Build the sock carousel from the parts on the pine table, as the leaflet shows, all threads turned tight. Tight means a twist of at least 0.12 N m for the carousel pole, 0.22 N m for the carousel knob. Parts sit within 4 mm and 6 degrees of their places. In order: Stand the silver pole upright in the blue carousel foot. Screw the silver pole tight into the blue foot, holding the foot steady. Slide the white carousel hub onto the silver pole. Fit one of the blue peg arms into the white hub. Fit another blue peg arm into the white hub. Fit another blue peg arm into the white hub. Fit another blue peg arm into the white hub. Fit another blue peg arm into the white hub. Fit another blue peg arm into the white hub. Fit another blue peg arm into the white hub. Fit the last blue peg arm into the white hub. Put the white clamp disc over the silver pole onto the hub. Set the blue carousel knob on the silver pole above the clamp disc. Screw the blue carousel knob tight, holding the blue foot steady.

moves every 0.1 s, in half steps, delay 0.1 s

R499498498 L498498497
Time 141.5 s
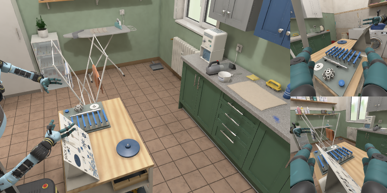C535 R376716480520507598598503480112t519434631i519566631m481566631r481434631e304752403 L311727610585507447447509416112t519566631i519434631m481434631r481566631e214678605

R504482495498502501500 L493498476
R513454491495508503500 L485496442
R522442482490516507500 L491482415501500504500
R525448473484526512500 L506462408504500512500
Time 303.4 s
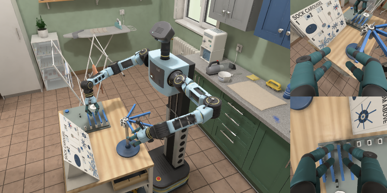C535 R399753552511596475404504473018t519483631i519517631m481517631r481483631e438697629 L483708447435565540553500585034t518525631i519475631m481475631r481525631e586668462

R453586524513486511500
R478560513
R493530507
hold
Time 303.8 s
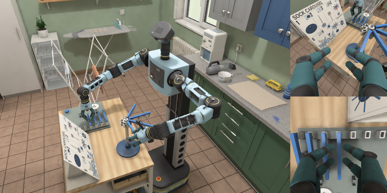C535 R389767557507599485407501463018t519483631i519517631m481517631r481483631e439698618 L483708447435565540553500585034t518525631i519475631m481475631r481525631e586668462

hold
hold
R501500502
hold
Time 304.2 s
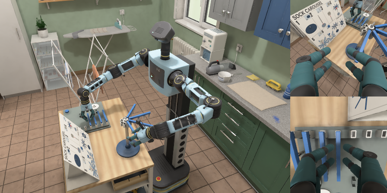C535 R389768557506599485407500463018t519483631i519517631m481517631r481483631e439698618 L484708447435564541553500585034t518525631i519475631m481475631r481525631e586668462

R503508500
R503522500
R504534502
R504536502
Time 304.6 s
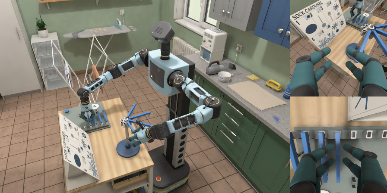C535 R389770556506599485407500463018t519483631i519517631m481517631r481483631e440699617 L483708447435564541553500585034t518525631i519475631m481475631r481525631e586668462

R504528502t500504500i500496500m500496500r500504500
R501516502
R501506502t500504500i500496500r500504500
Rt500504500i500496500m500496500r500504500
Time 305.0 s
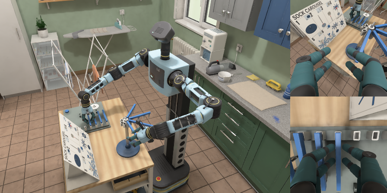C535 R389775556506599485407500463013t519486631i519515631m481515631r481485631e441700614 L483708447435564541553500585034t518525631i519475631m481475631r481525631e586668462

Rt500499500i500496500m500496500r500504500
Ri500498500m500501500r500499500
Rt500508497i500488495m500489495r500512495
Rt500518492i500476487m500476487r500524487
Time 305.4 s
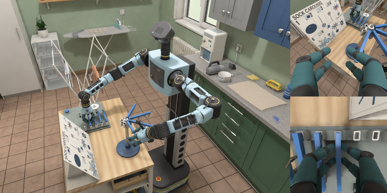C535 R389775556506599485407500463010t519486631i519512631m481513631r481487631e441700614 L484708447435564541553500585034t518525631i519475631m481475631r481525631e586668462

Rt500523488i500468479m500468480r500532479
Ri500469480r500531481
R503496505
hold
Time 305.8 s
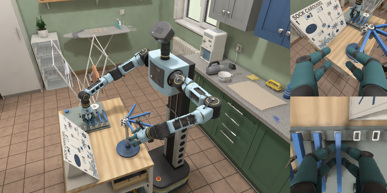C535 R389775556506599485407500463005t519489630i519510630m481511630r481489630e441700614 L483708447435564541553500585034t518525631i519475631m481475631r481525631e586668462

hold
hold
R503492505
R503482505
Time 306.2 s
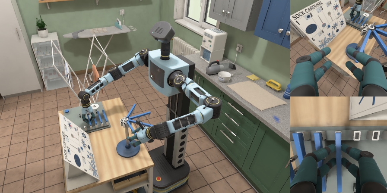C535 R389775556506599485407500463005t519489630i519510630m481511630r481489630e441701615 L483708447435564541553500585034t518525631i519475631m481475631r481525631e586668462

R501470504
R501460504
R504440502e486476522
R510420500
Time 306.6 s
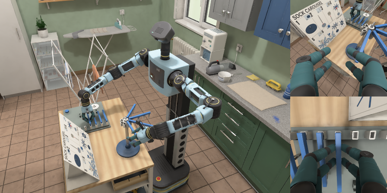C535 R389771556506599485407500463005t519489630i519510630m481511630r481489630e440700617 L483708447435564541553500585034t518525631i519475631m481475631r481525631e586668462

R531410488503500500500
R554408476504498499500
R579414463507496500500
R592418454509496499500
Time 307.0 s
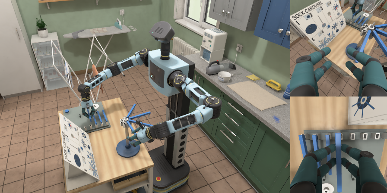C535 R393757555505599486407500463005t519489630i519510630m481511630r481489630e437695623 L483708447435564541553500585034t518525631i519475631m481475631r481525631e586668462

R600422451509496499500
R602424450508496497500
R599426449506496498500
R601426448506494498500
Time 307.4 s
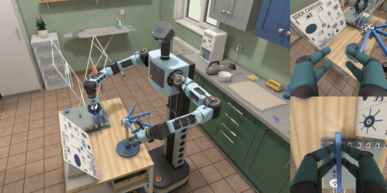C535 R409744546505599491408501461005t519489630i519510630m481511630r481489630e437693622 L483708447435564541553500585034t518525631i519475631m481475631r481525631e586668462

R601428448503494498500e500478456
R602428447502494499500
R601428445499494498500
R601428445497494500500
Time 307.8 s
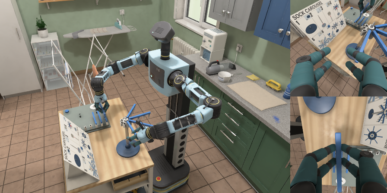C535 R426732537506600493409502458005t519489630i519510630m481511630r481489630e436690616 L483708447435564541553500585034t518525631i519475631m481475631r481525631e586668462

R600430444496494498500
R600432444494494499500e510462439
R600434444494492499500e512452437
R599440442494492502500e518456436
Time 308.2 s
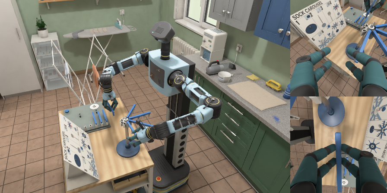C535 R443720527506599492411501455005t519489630i519510630m481511630r481489630e438686606 L483708447435564541553500585034t518525631i519475631m481475631r481525631e586668462

R585464447496494501500e523472439
R564490455
R536504472
R516504488
